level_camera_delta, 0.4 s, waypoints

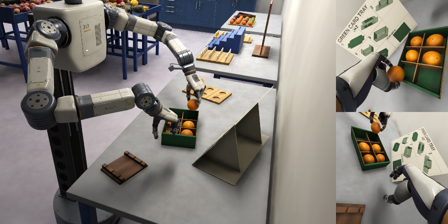R 12 622 911, 0 100 0, 85 0 53, 60, tips 15 9 124, 23 84 125, 6 84 125, -10 41 66, -22 39 60. L 154 651 1242, 0 100 0, -62 -1 79, 33, tips 15 -14 124, 15 -79 125, 6 -44 63, -10 -42 56, -22 -42 51. Base. Camera 1624, 2 50 87, 100 -4 0

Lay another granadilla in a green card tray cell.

R500500500500500500499t500500500i500500500m500500500r500500500l501501500 L489501472499503500485t501487498i501513498m500500500r500500500l501501501 B500500500
